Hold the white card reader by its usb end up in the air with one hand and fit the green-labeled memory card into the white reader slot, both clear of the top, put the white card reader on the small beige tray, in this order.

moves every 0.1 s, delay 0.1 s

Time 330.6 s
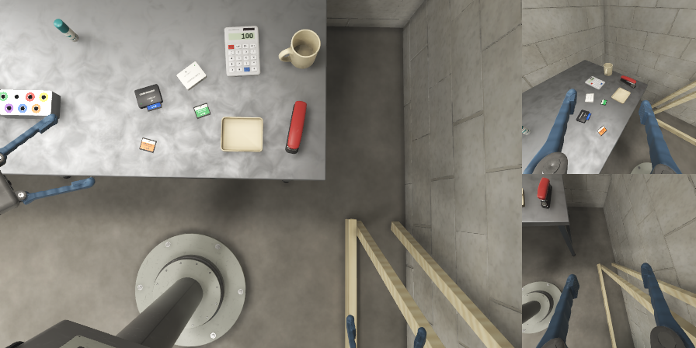C585 R564707187534582546594465493124e533656074 L408687275575544550550514414124e293709233

hold
R497501506500499500500
R493504515500498501500
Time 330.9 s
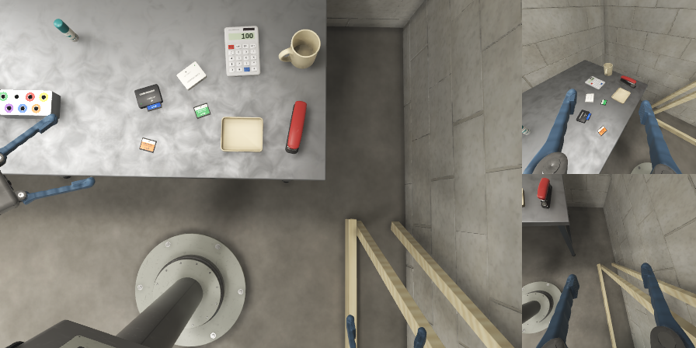C585 R564707187534582546594465493124e533656074 L408687275575544550550514414124e293709233

R486507528500497502500
R480509539500495503500
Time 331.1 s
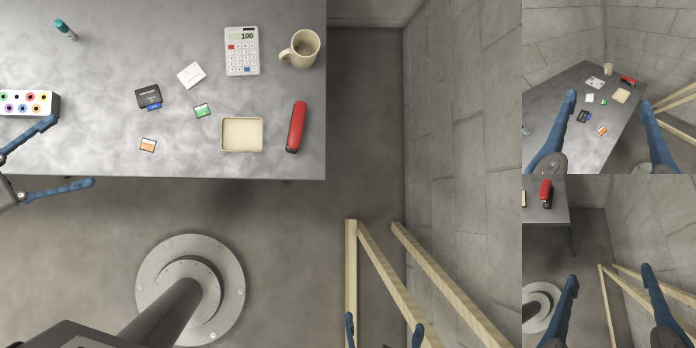C585 R563707189533583546594466494124e535656075 L408687275575544550550514414124e293709233

R473511548501494503500
R468512555501493504500
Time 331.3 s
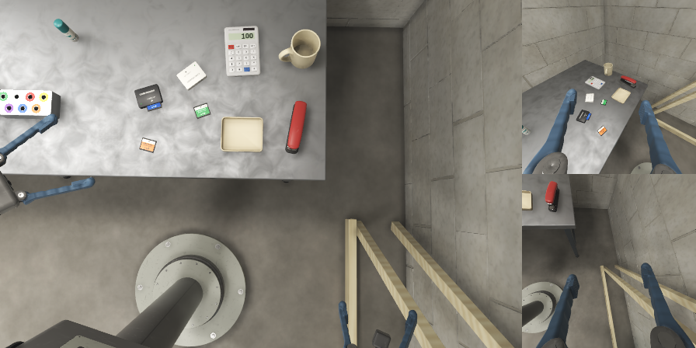C585 R560708194531583546594467496124e540656080 L408688275574544550550514414124e293709233

R464513559501492504500
R462513562501491505500e551549574
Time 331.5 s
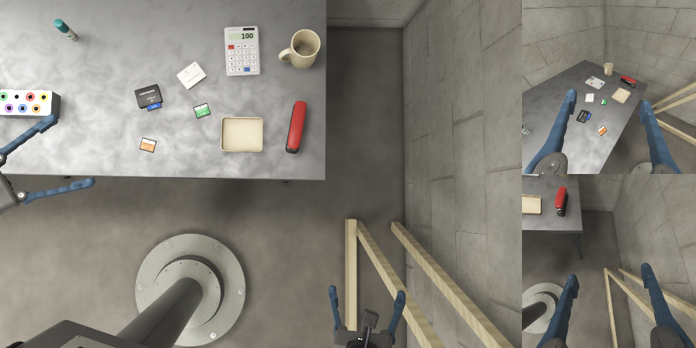C585 R554711205527584548595469501124e547658088 L408688275574544550550514414124e293709233

R463513559501492504500e547573581
R466512552501493504500e537592585
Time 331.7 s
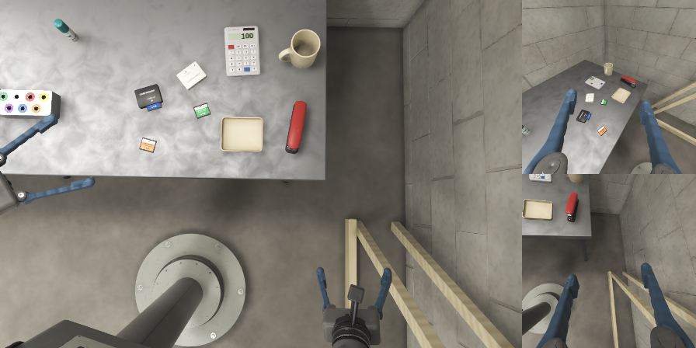C585 R547713215522584549596472506124e556664100 L408688275574544550550514414124e293709233

R469511547501494504500e523591584
R466510550502494504500
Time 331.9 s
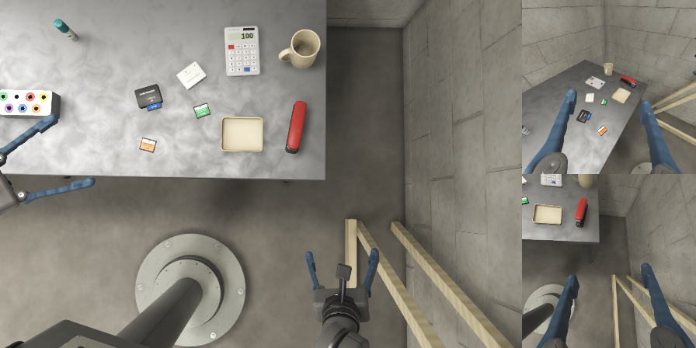C585 R543715222519584550596473509124e563679114 L408688275574544550550514414124e293709233

R461511555501493504462
R457512558501492504500
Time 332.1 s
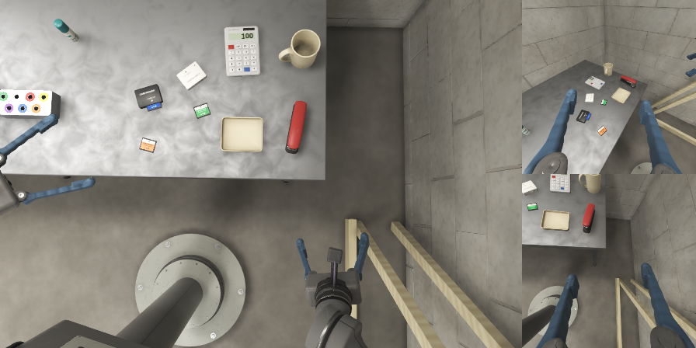C585 R538716229515584552596476512124e565693128 L408687275574544550550514414124e293709233

R456512559501492504500
R456513558501492504500
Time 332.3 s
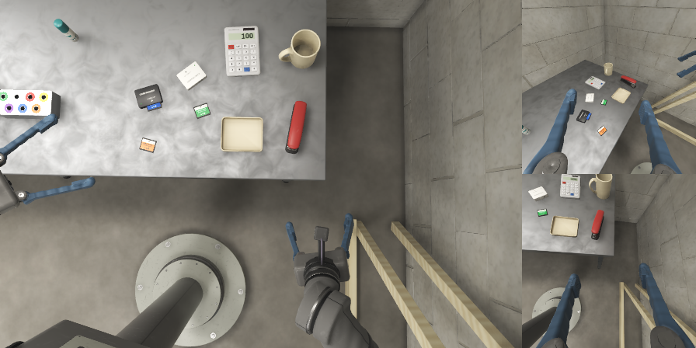C585 R532718239510584552596478516117e565701142 L408688275574544550550514414124e293709233

R456513558501492504500e484515563
R456514558501491504500e482510558
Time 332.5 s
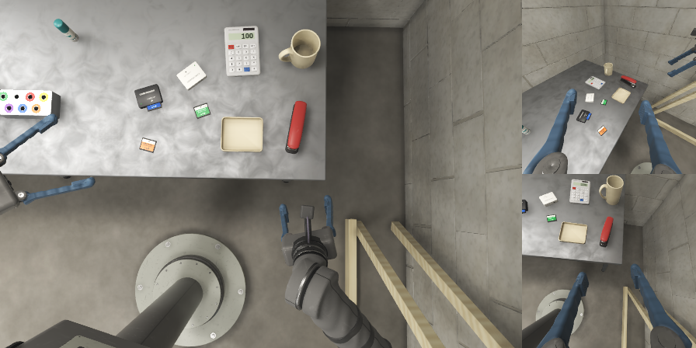C585 R522721251505585553596481521086e563705154 L408688275574544550550514414124e293709233

R456514557501491504500e481504553
R456515557501491504500e478505551
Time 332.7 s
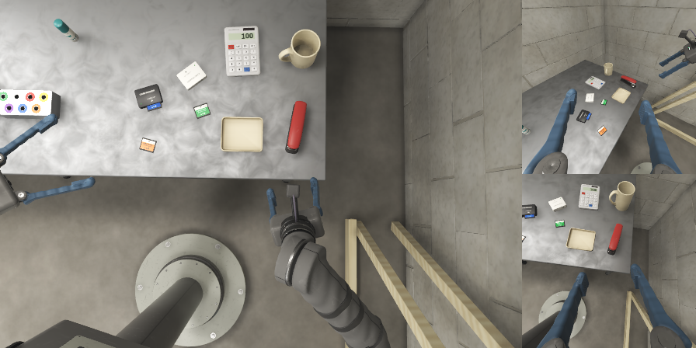C585 R515723261500585553595483526086e560707165 L408688275574544550550514414124e293709233

R456515557502492504500e477504548
R455515556502492504500e475504546
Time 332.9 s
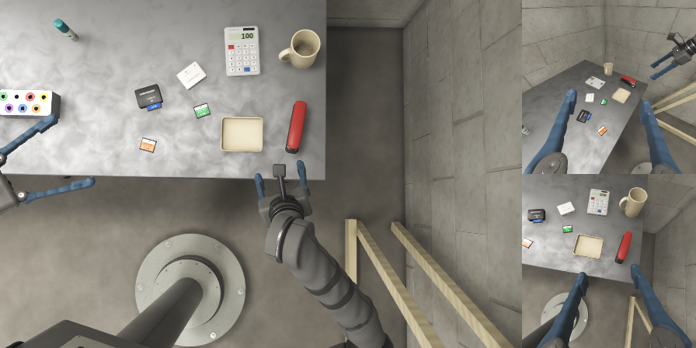C585 R508726270496585553594485531086e556708174 L408688275574544550550514414124e293709233

R455515556502492505500e472506545
R455516556502492505500
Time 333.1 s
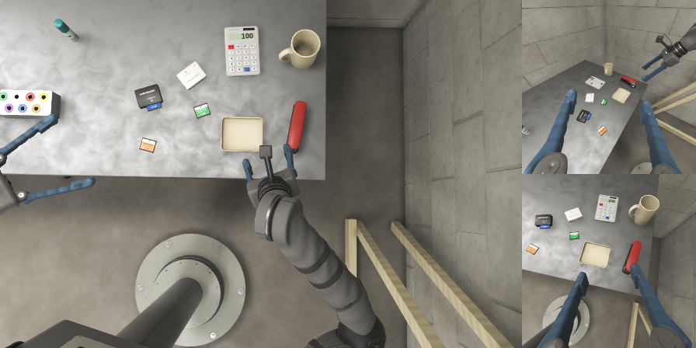C585 R500728279492584553593487535086e552708182 L408688275574544550550514414124e293709233

R456517556502492505500
R456518555502492505500
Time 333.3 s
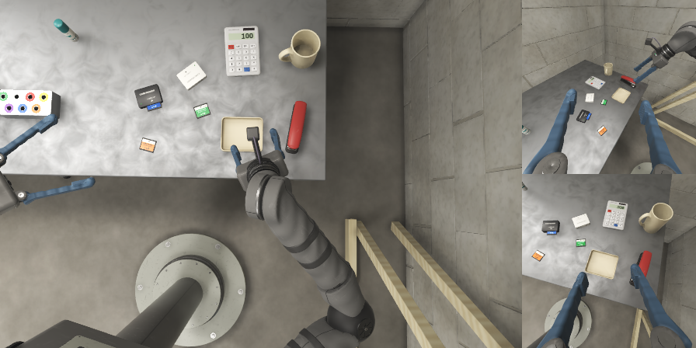C585 R493731289487584553591490539086e547709190 L408688275574544550550514414124e293709233

R456519554502492505500
R455520554502492505500
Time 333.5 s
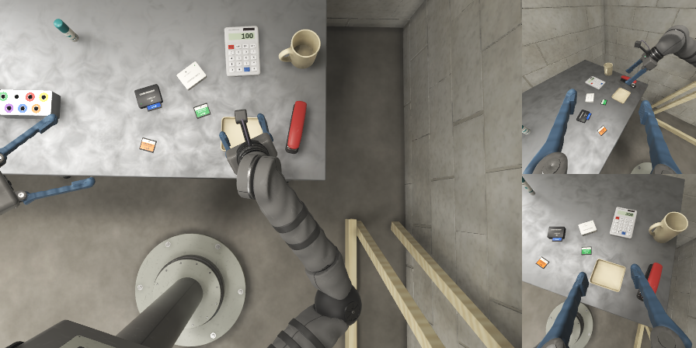C585 R485734298482583552590492544086e540711197 L408688275574544550550514414124e293709233

R455521554502492505500
R456523554502492505500e449510535
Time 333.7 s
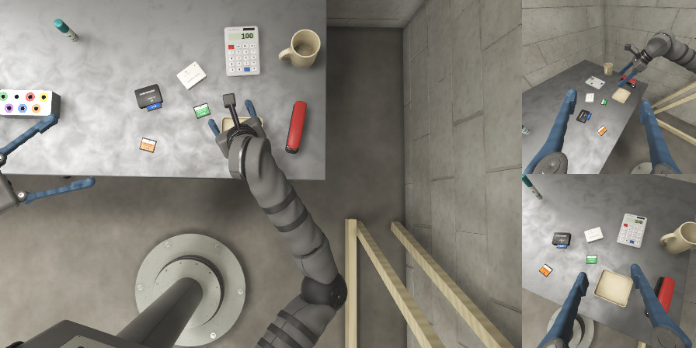C585 R478737307477583552588494548086e533712203 L408688275574544550550514414124e293709233

R457525553502492505500e446508533
R457528552502492505500e443506531
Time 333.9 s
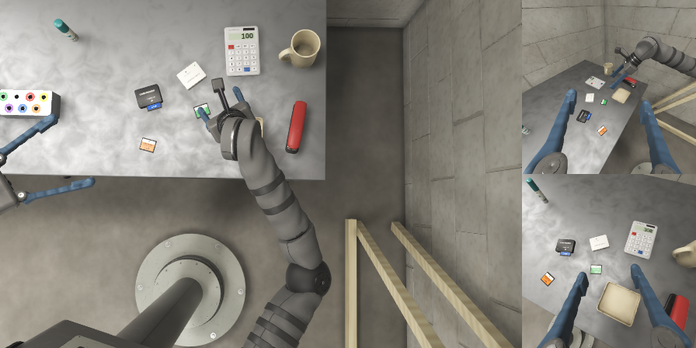C585 R470741316473582551585496552086e525713210 L408688275574544550550514414124e293709233

R458530550502493504500e440501529
R462533545502493504500
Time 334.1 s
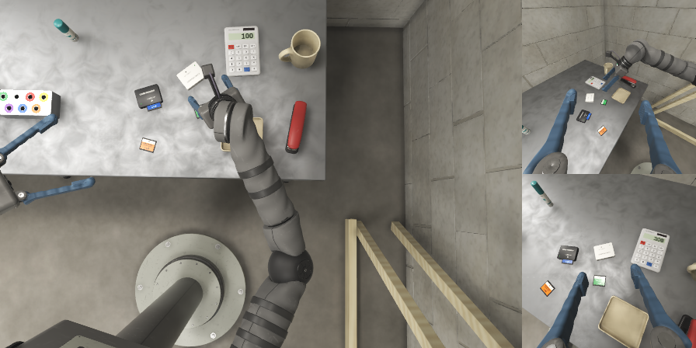C585 R463745324468581549583498556086e515714215 L408688275574544550550514414124e293709233

R468534539502495503500
R477533529502497502500
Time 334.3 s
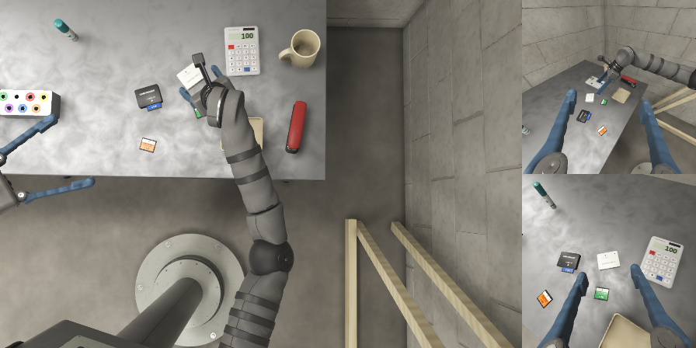C585 R456750331464580548580500560086e505713220 L408688275574544550550514414124e293709233

R484530521
R491526513
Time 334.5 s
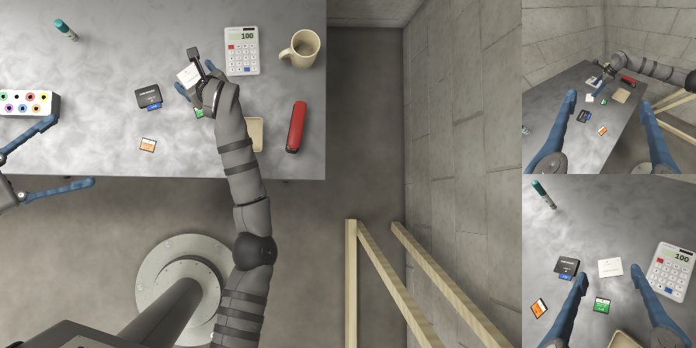C585 R452756336462580548579500562086e496711223 L408688275574544550550514414124e293709233

R496521508
R499514504
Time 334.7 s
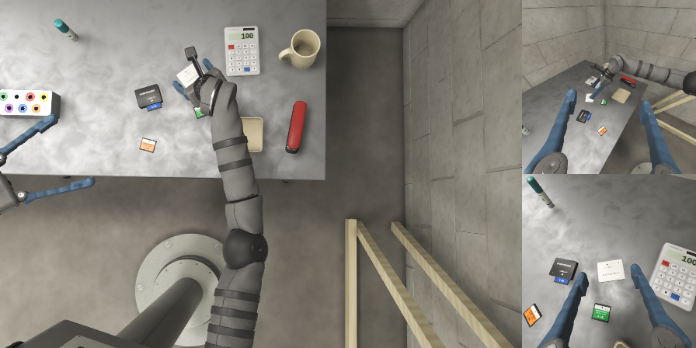C585 R450760338462579548579500562086e490711225 L408688275574544550550514414124e293709233

R500509502
hold
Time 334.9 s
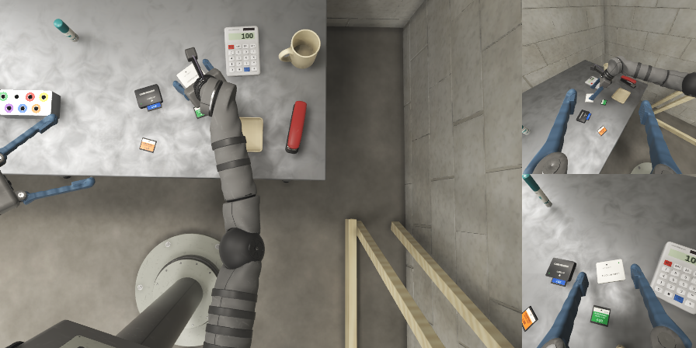C585 R450762339462579548579500562086e488711225 L408688275575544550550514414124e293709233

hold
hold
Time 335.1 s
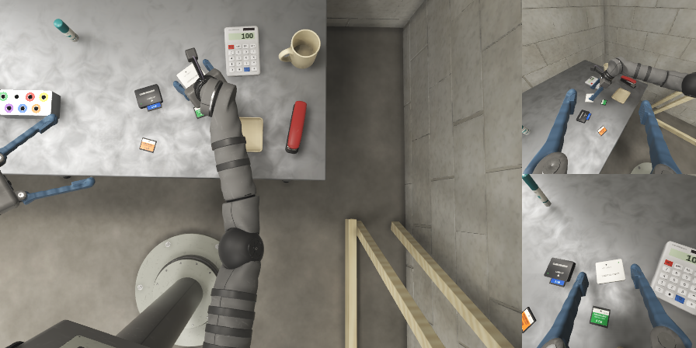C585 R450763339462579549579500561086e488712225 L408688275575544550550514414124e293709233

hold
R501505500
R501510500
